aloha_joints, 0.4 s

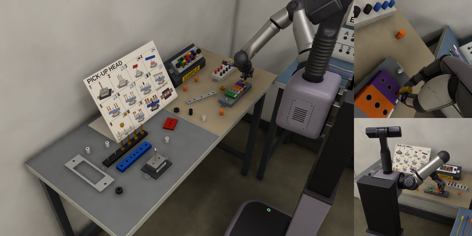R joints 141 43 12 123 85 75 -25, 385 -310 917, 0 0 -100, -9 -100 0, 2, tips 13 29 104, 13 48 105, 5 38 54, -8 36 49. Torso joints 785. Base. Camera -48 1016 1833, 40 -64 -65, -85 -53 0
[2.461, 0.743, 0.213, 2.155, 1.485, 1.310, -0.435, 0.02, 0.013, 0.029, 0.104, 0.013, 0.048, 0.105, 0.005, 0.038, 0.054, -0.008, 0.036, 0.049, 0.785, 0.000, 0.000, 0.000]

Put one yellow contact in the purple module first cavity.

[2.424, 0.739, 0.214, 2.145, 1.466, 1.292, -0.416, 0.01, 0.016, 0.043, 0.099, 0.016, 0.033, 0.099, 0.005, 0.038, 0.053, -0.008, 0.037, 0.047, 0.784, 0.000, 0.000, 0.000]
